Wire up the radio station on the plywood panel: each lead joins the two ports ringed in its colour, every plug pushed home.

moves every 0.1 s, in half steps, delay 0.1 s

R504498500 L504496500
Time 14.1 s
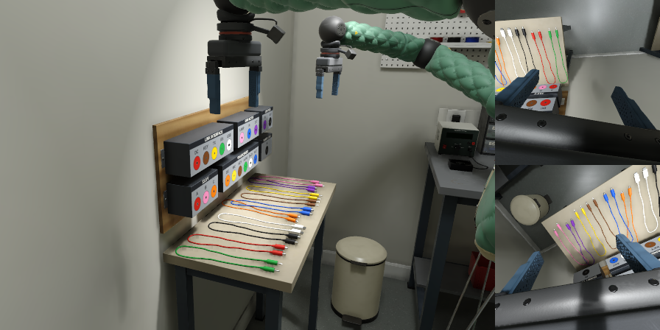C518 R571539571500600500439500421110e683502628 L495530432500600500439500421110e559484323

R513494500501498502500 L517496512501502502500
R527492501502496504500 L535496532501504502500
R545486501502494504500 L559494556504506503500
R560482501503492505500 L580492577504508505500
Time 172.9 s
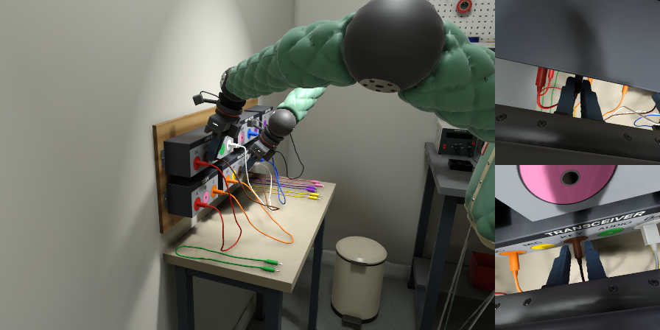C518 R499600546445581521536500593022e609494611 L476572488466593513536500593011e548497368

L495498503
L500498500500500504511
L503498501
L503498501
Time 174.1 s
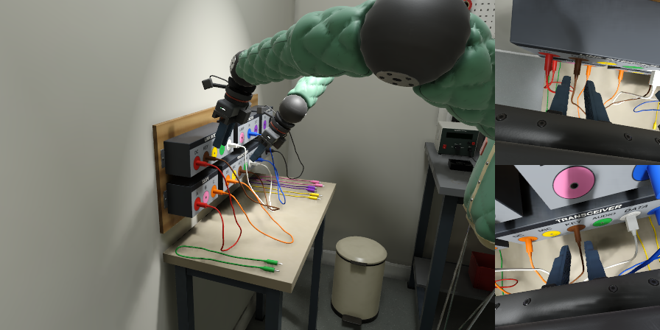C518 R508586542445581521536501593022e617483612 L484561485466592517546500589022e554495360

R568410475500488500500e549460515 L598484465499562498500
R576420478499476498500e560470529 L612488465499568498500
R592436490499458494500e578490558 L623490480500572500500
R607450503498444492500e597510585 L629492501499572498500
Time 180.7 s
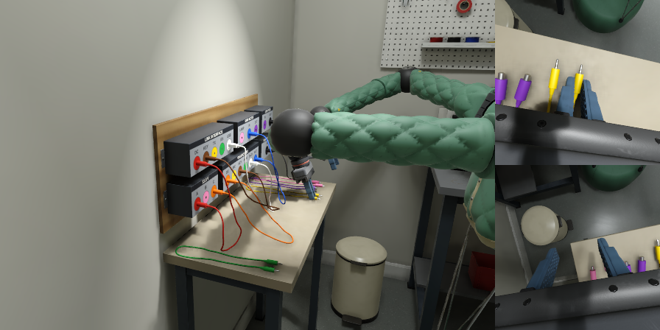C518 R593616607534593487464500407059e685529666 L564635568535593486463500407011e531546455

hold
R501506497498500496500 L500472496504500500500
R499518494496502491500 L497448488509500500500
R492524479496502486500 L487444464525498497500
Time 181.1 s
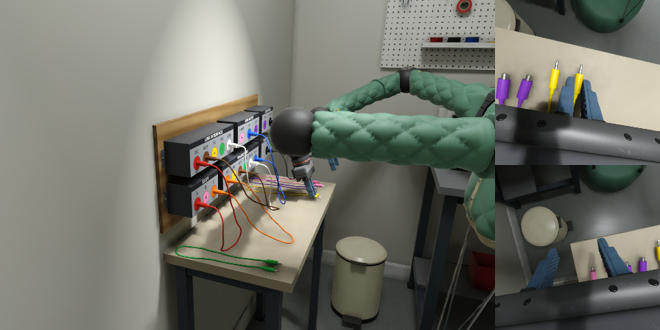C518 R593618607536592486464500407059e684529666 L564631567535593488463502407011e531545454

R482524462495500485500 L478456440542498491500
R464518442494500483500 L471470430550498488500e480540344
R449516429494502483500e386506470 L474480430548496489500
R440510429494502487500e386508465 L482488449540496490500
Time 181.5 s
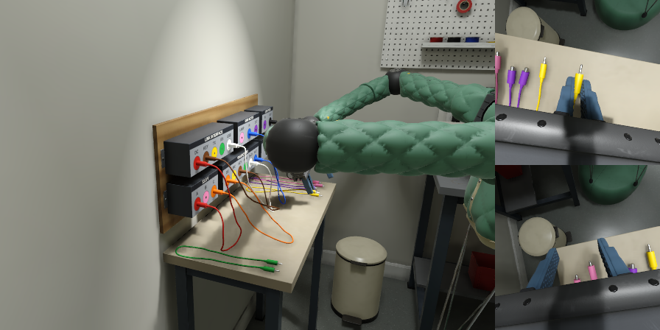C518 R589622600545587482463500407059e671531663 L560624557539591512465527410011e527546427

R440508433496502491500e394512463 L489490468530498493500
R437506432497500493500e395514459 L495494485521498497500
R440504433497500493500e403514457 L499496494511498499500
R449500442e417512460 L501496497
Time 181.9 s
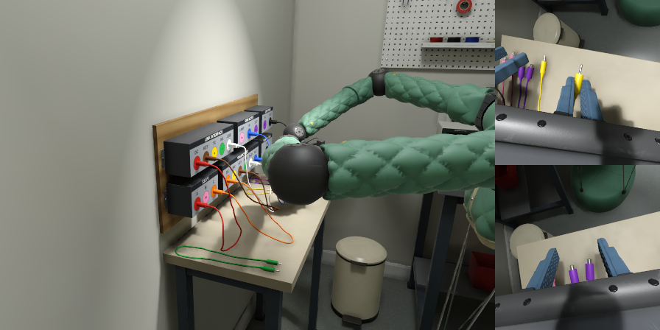C518 R574625583553582479462501407059e649532656 L557622549542584535468549419011e528554407

R462500456499500498500e439512469
R479498474e462512480
Re480510490
hold
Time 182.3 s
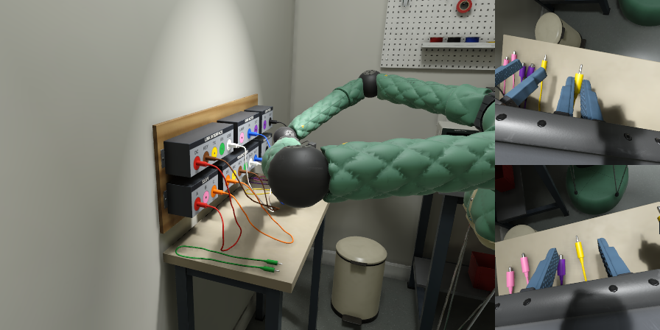C518 R567626575555581478462501407059e638533650 L557622549542583535469550419011e528554405

hold
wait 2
R501496497
R504496498
hold
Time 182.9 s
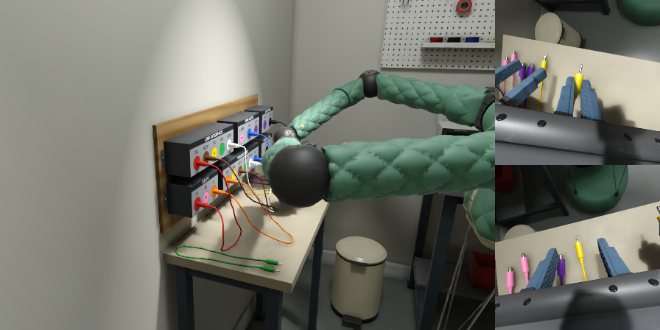C518 R567626576554581478462500407059e638533650 L557622549542584535469550419011e528554405

hold
R501496497
hold
R501496497500500500462
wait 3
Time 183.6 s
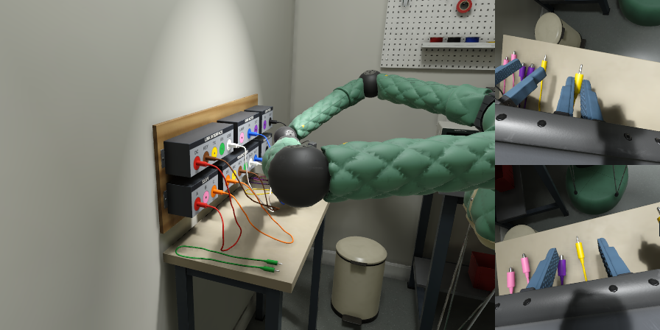C518 R567625576554581478462500407059e638533650 L557622549542584535469550419011e528554405

hold
hold
R501504497
R501514497500498500500
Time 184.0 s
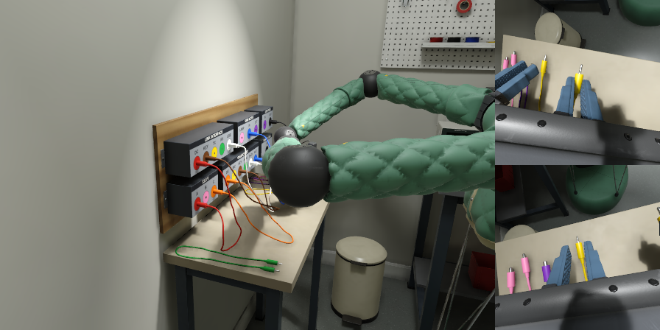C518 R568625576554581478462500407021e638533650 L557622549542584535469550419011e528554405

R501522497
R501526497500498500500
R504524498
R504522498
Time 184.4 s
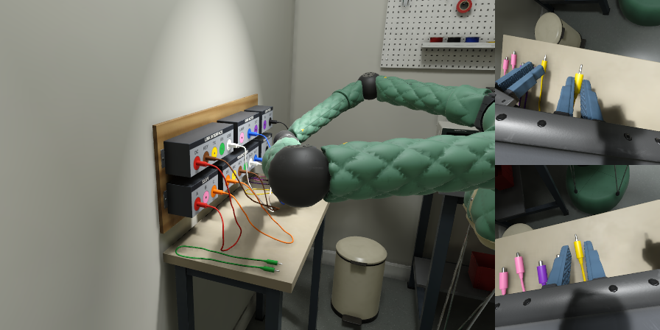C518 R567630576555581479463500407021e637536649 L557622549542584535469550419011e528554405

R502514499500500500500e482512491
R502506499
hold
hold
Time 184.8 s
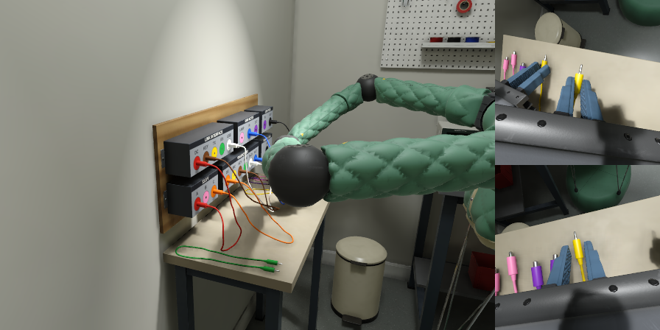C518 R568634576555581479464500407021e636537649 L557622549542584535469550419011e528554405

R501496497500500500479
hold
hold
hold
hold
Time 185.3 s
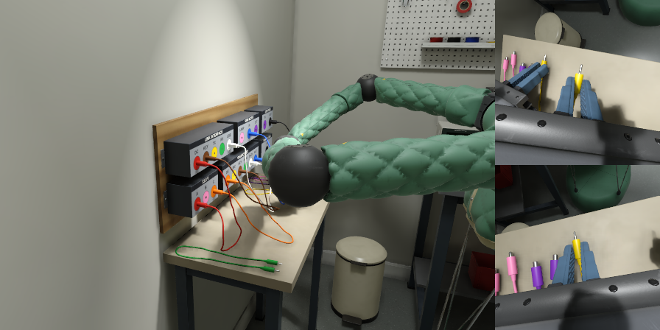C518 R568634576555581479464500407011e636537649 L557622549542584535469550419011e528554405

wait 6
R500496496
hold
hold
hold
R502470499506500513500 L501486497502498504500
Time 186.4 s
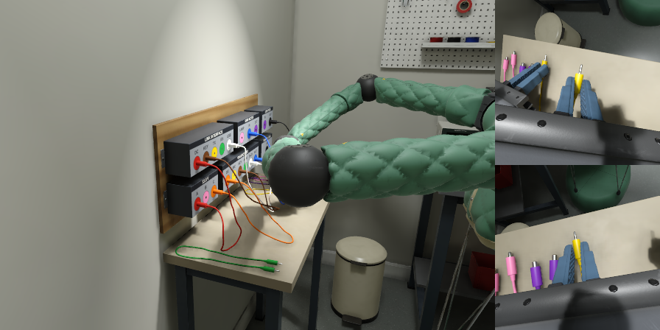C518 R568634575555581479464500407011e636537649 L557622549542584535469550419011e528554405

R504440498509500524500 L503474496503496507500
R508406503511500528500e540444514 L505450491504494509500
R514388507510500526500e549436515 L506430484503496507500
R519380511509500520500e551444514 L505412478499498507500
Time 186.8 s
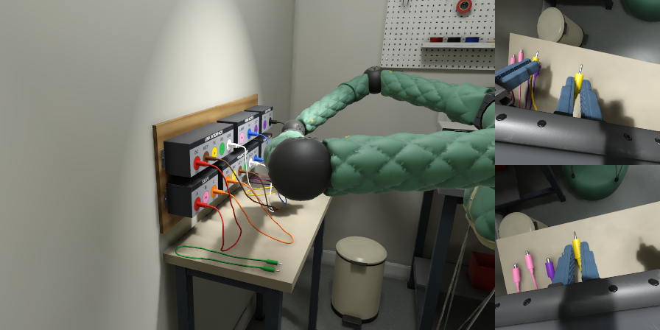C518 R569620576541590484464500407011e643529652 L557615548537585538469550419011e528550403

R518378516508500516500e552450513 L503402474492496506500
R519378517504506509500e549456510 L502396472485494505500
R521378517502514504500e545460507 L502392472478488501500
R518378509500530500500e542462505 L502386477473474495500
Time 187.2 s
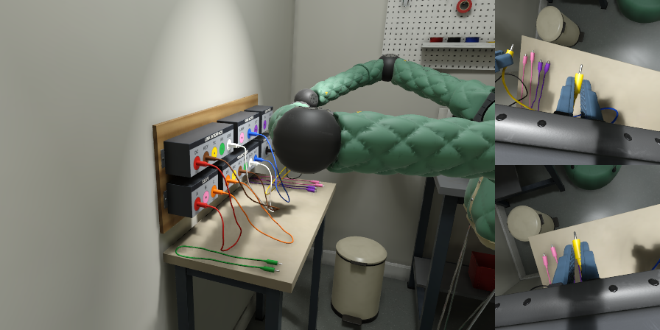C518 R573594580530594487461500408011e657516656 L558594543532589533470542415011e529536399

R509374500499546498500e538460502 L502378481470460488500
R503380488498558496500e528464498 L503378483469448481500
R495384476498566496500e524460495 L500380487468440480500
R491406467496570497500e519464493 L500402487471434481500
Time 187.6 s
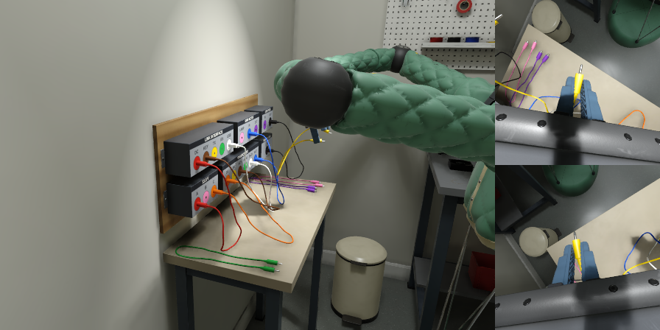C518 R574568580525594476430500428011e668507657 L558569539533592523504523403011e532517400

R491432462496572497500e515474495 L499428485476430482500
R486460451495576498500e508480494 L494458474482426486500
R481482440493576499500e501482493 L488484459487428491500
R474492430493576499500e492476488 L481494445494426492500
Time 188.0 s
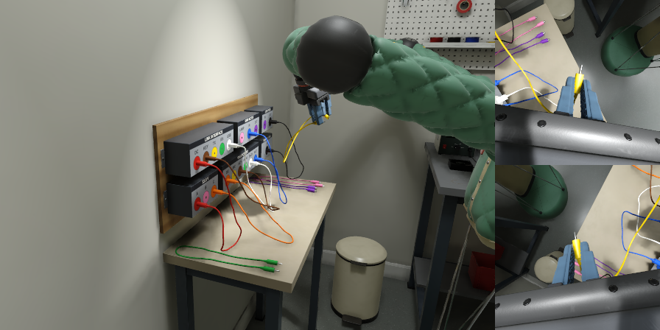C518 R572556572512593465405500468011e674500656 L558556536532591524549506413011e537502396

R472496422494576501500e483470483 L476496436499426494500
R471498419494576501500e478460477 L475496428502424495500
R471498421495576503500e474446468 L474496426503424496500
R471496425495576504500e471430456 L473498429502424499500
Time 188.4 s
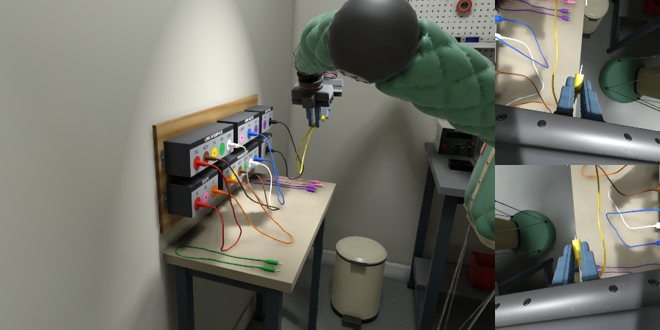C518 R565556555487591460405501531011e673492653 L552556521517590539591500459011e545496377

R469496430494576505500e468414442 L472498431500424500500
R466498437494572505500 L468498431498428501500
R462498443494568507500 L462498429496432502500
R457498445497564508500 L457498427496436500500
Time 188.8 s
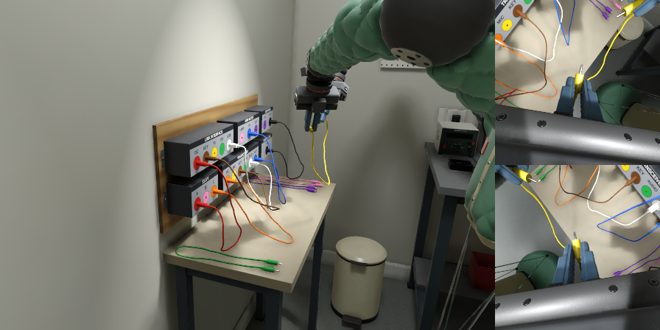C518 R559556542467589468431501572011e668473641 L547556508497590543600500506011e556489360

R453498447497562508500e442384368 L456498426496440500500e532488461
R449500449497560508500e435396358 L453496423497440499500e531488463
R449504453498556510500e424446390 L453496427496444497500e524494471
R446510457498556510500e405496430 L451496433496446497500
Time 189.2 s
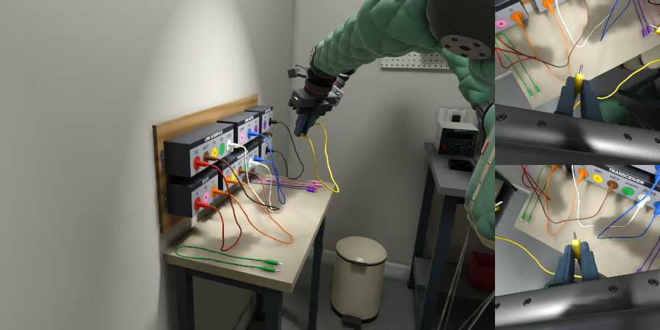C518 R547556528449585487475500597011e659449614 L536556490478591535584500555011e565487349

R439520465498558510500e386536459 L444496438495442498500e500522482
R425532473500566509500e363560458 L433494443495434498500e491524491
R418550481500564509500e363554434 L428494454496436497500e491504509
R422570499501546506500e386550436 L434490482497456499500e486488527
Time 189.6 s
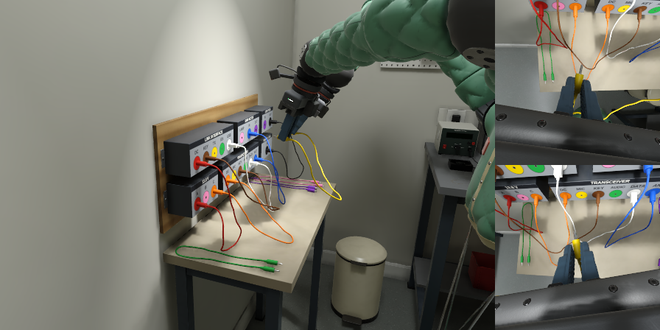C518 R532562521444582512520500598011e637453601 L522555476468593519551500586011e567489343

R433582516502524504500e408556459 L446488508498478501500e478486539
R439592531501510502500e419570483 L457490520499492503500e477492540
R440596533e424576494 L460492523501498502500e478498533
R439596531e428580496 L461498521
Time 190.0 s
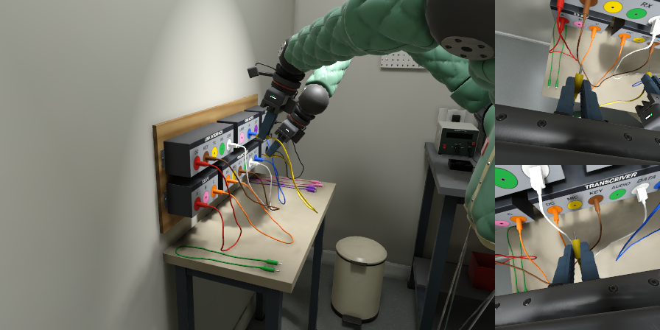C518 R516581524445581522537500593011e617463591 L510554477465593513537500593011e565486349

R444586526e436582501 L463510515
R456568519e449588519 L472530511
R473544513e463580530 L484538508
R491516509 L496518506
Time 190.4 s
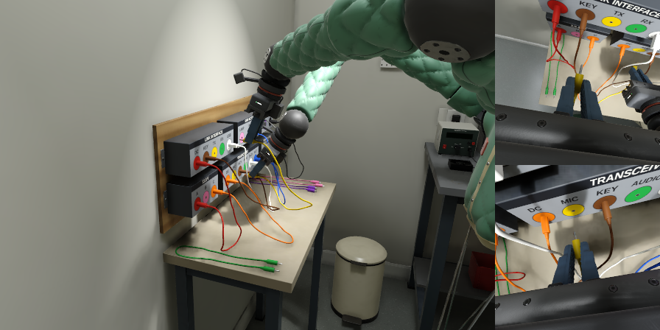C518 R505599528445581522536499593011e605479593 L502559479465593514537500593011e561487353

L504500503
hold
hold
hold
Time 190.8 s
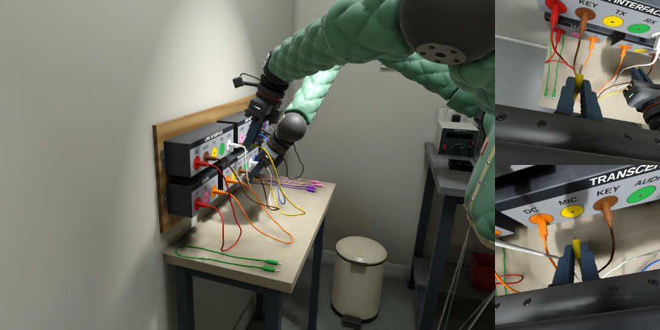C518 R504600529445580522536500593011e604483595 L502561480465593514537500593011e561488354

L502500504
R503500505 L503500505
R503498505 L503498507
hold
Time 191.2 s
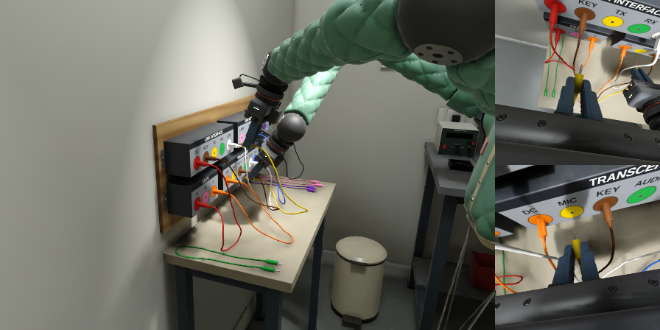C518 R504601529445581522536500593011e604483595 L501561480465593514537500593011e560488354

hold
R503498501
hold
hold
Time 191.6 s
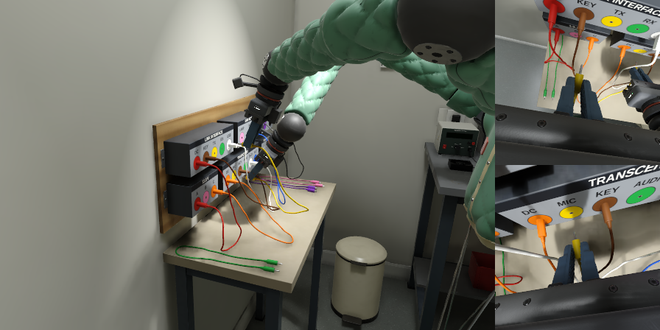C518 R504601529445581522536500593011e604484596 L501561481465593514537500593011e560488355

L503496501
hold
hold
hold
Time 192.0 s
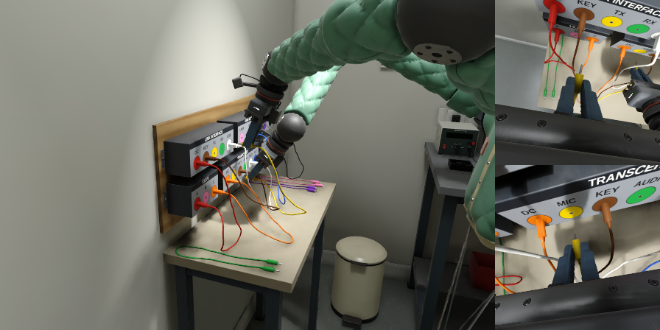C518 R504601529445581522536500593011e604484596 L501561481465593514537500593011e560488355

hold
R492496506e490536516
R481494511e488556530
R476496516
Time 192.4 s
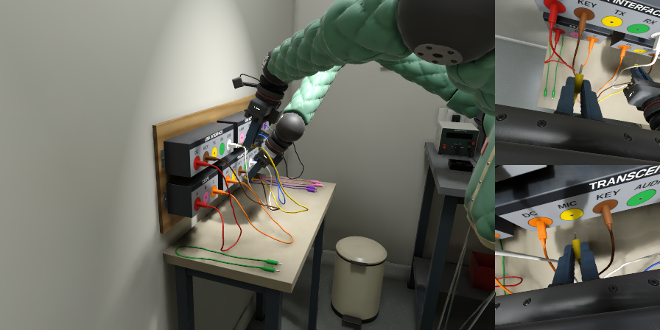C518 R502600530445581522536500593011e604485597 L501561480465593514537500593011e560488355

R476496514
R482496509
R486496507
R489496505
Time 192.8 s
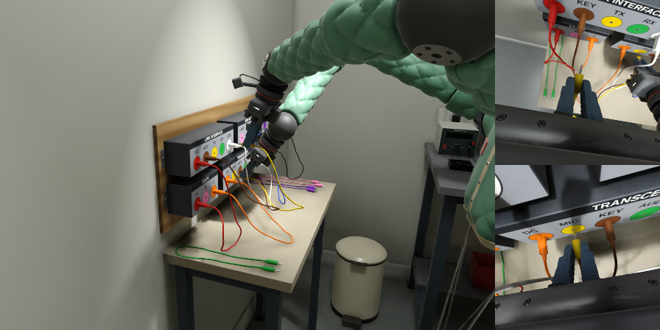C518 R497600532445581522536500593011e603491600 L501561481465593514537500593011e560488355

R490496507
R490496507
R486496509
R485496509
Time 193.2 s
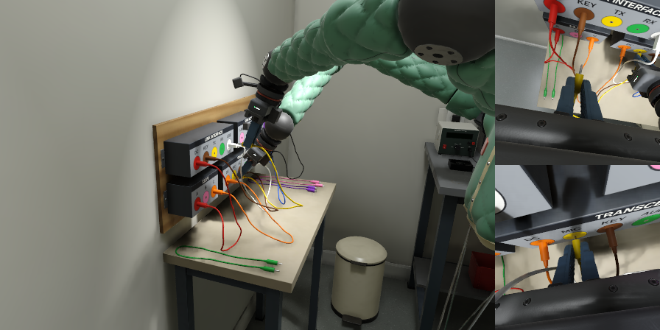C518 R495600533446581521536500593011e602492600 L501561481465593514537500593011e560488355

R485496509
R485498509
R486498509500500504500
hold
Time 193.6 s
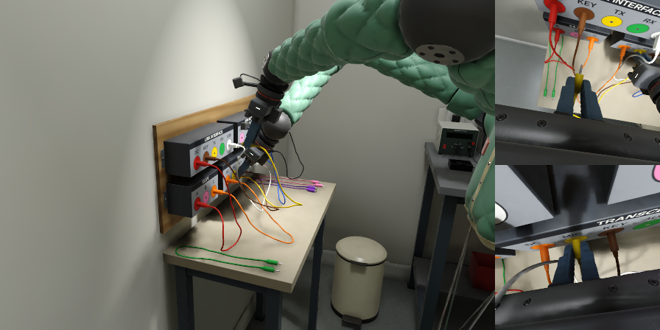C518 R494600533446582521536500593011e602493600 L501561481465593514537500593011e560488355

hold
hold
R497498504
R501498502502500504511
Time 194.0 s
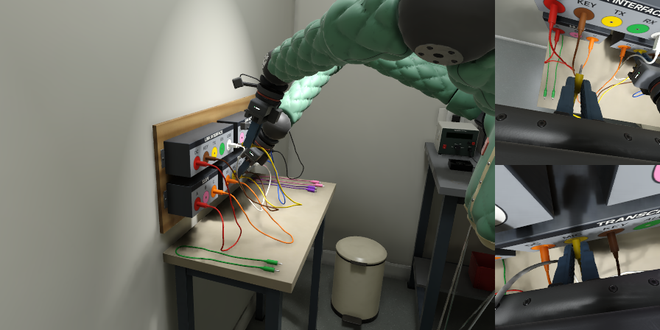C518 R494600533446582521536500593011e602493600 L501561481465593514537500593011e560488355

R503498501
hold
hold
R507490501e493504494
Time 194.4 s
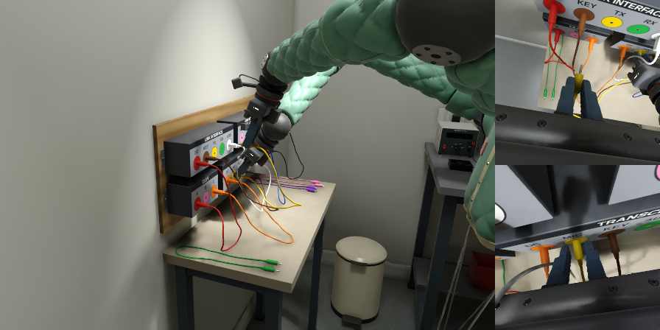C518 R493601533445581522536500593022e602493600 L501561481465593514537500593011e560488355

R520472495e503490496
R534450488e513476499
R551428481e523462502
R560410478e533452504
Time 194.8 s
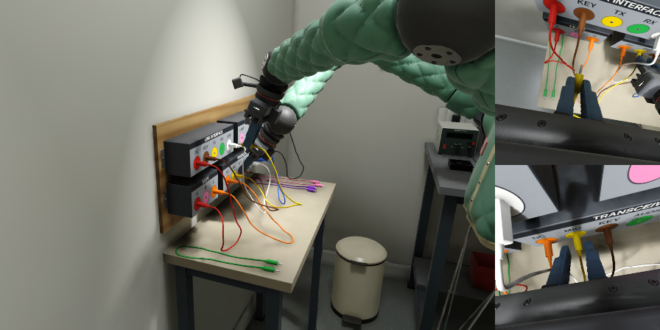C518 R498594532445580522536500593022e604488600 L501561481465593514537500593011e560488355

R562406477e537450504 L502498504
R563408484e540452505 L496500511
R569412501e551456518 L485504534
R577418519e562458533 L476510558
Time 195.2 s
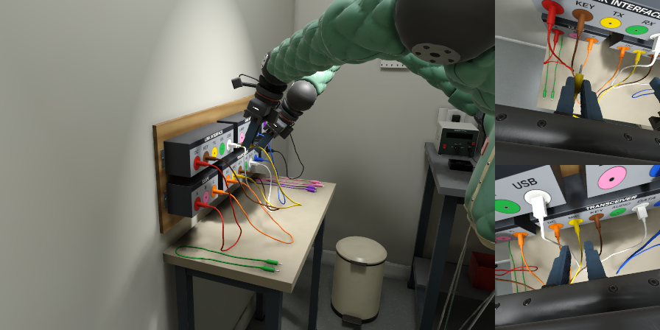C518 R512574528444580522536500593022e615475602 L500561482465593514537500593011e560488356

R584430523e563464535 L472520566
R585434511e558466526 L472532562
R573448495e541476512 L476542538
R552462484e521484503 L482542513501498502500
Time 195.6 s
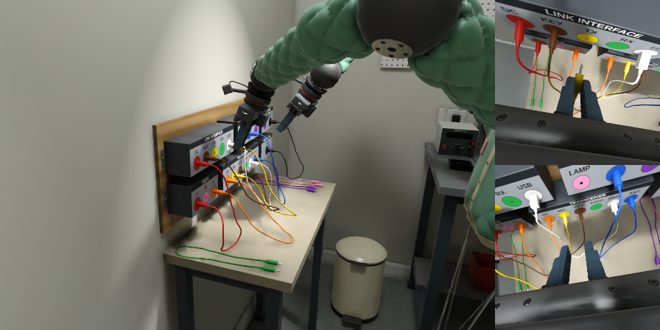C518 R529559531444580521536500593022e630465609 L494568495465593513537500593011e553487369

R529480486e504496500 L491528500
hold
R503498501
hold
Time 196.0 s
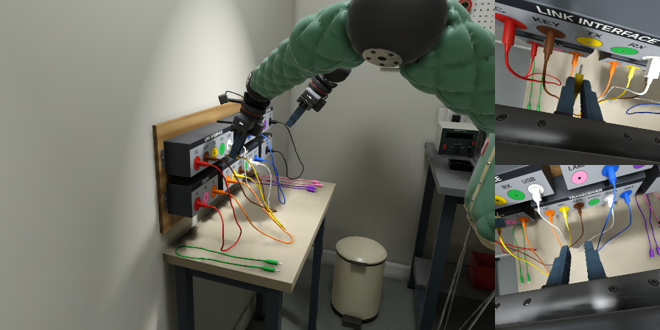C518 R534556529445580522536500593022e635461610 L491573495465593514536500593011e550489372

hold
L503496501
R504496498 L502494499
R505494497 L504494498
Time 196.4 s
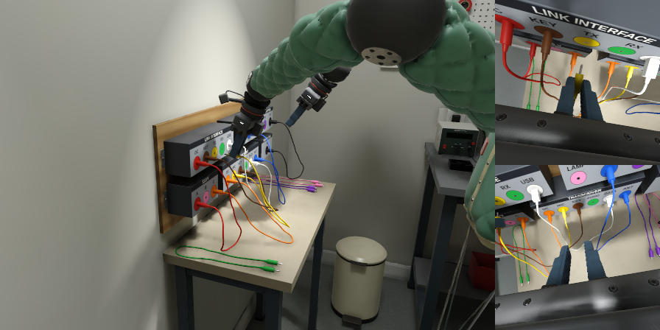C518 R534556529445581522536500593022e635461610 L491573496465593513536500593011e550489372

hold
hold
hold
hold
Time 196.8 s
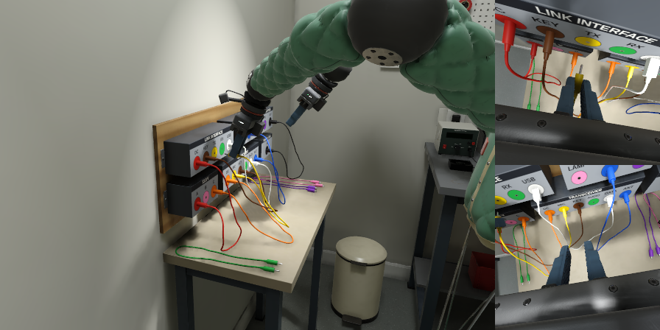C518 R534556529445581522536500593022e635461610 L492573495465593513536500593011e550489372

L490496507
L477496513
L474498515
L477498513
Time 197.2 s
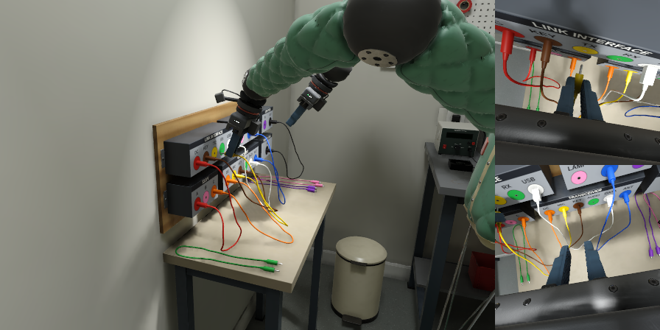C518 R534556529445581522536500593022e635461610 L488572497465593513536500593011e549490374

L483496510
L486496509
L489496505500500500500
L489496505
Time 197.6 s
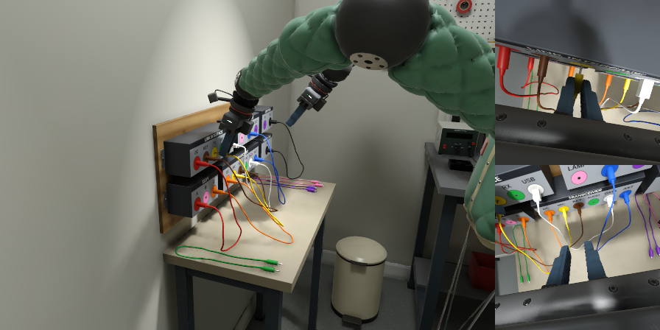C518 R534556529445581522536500593022e635461610 L484573499465593513536500593011e548491376

L487494506e491504522
L487494506
L486494507
L484494508
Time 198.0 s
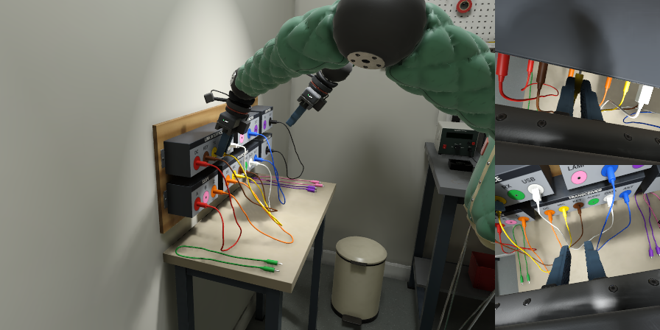C518 R534556529445581522536500593022e635461610 L482573499466593513536500593011e547490378

hold
hold
hold
L497494504
L503496501502500504511
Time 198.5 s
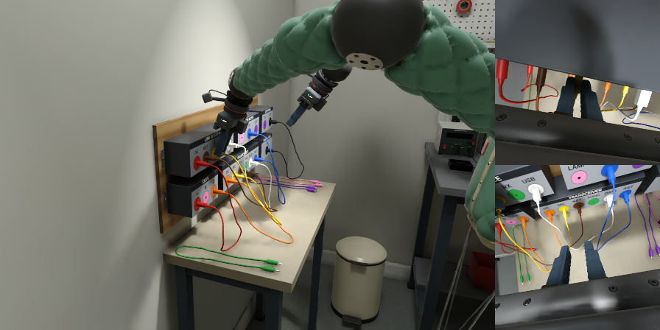C518 R534556529445581522536500593022e635461610 L481573500467594513536500593011e546491379

L504496500
hold
hold
R508496498500498500500 L506490499
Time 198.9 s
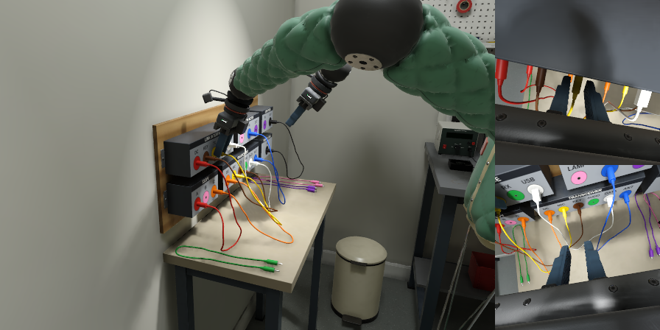C518 R534556529445581522536500593022e635461610 L481573500466593513536500593022e547491379

R521496492500490500500 L514468496
R538498487500476500500 L524444491501504502500
R557498475499458498500e527520547 L543434480501520502500e519490465
R571496462498442496500e534528557 L561436465500540500500
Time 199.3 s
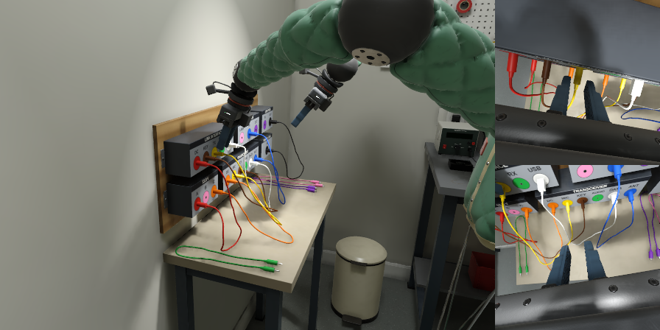C518 R537556527443581517528499596022e637462612 L483567499466593514537500593022e549489376

R565496445499430494500e523536553 L575456443500558500500
R553500433500424491500e504544542 L580474420500568500500
R535500424501426488500e482546528 L576486407499570498500
R522498421502428490500e461550516 L570492401499572498500
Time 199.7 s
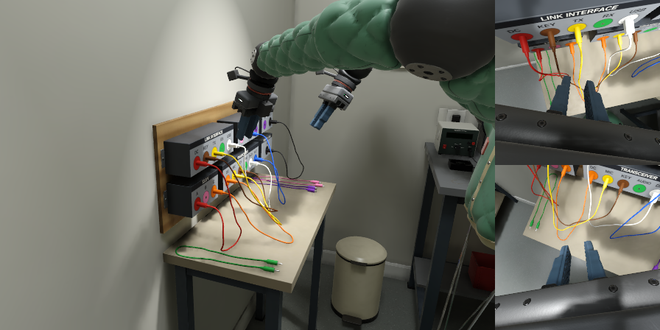C518 R552556515447584486473499596022e644467623 L500557485474593528574500567022e558493354

R514500416504426489500e440556504 L570494394499574498500
R511500415506424489500e424562494 L568494391497576499500
R506496413506426490500 L563494389497576499500
R501498413507426492500 L556496390497578499500
